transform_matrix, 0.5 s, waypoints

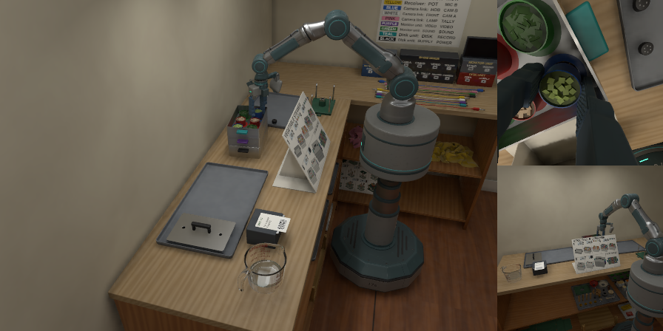R 669 112 151, -1 0 -100, -65 -76 1, 46. Base. Camera 161 1872 1116, 26 -78 -58, -96 -29 -3
matrix: 0.763 -0.647 -0.007 0.669 -0.647 -0.763 -0.005 0.112 -0.002 0.008 -1.000 0.151; gripper: 0.046
base: 0.000 0.000 0.000

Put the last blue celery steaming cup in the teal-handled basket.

matrix: 0.763 -0.646 -0.003 0.668 -0.646 -0.763 -0.005 0.112 0.001 0.006 -1.000 0.136; gripper: 0.040
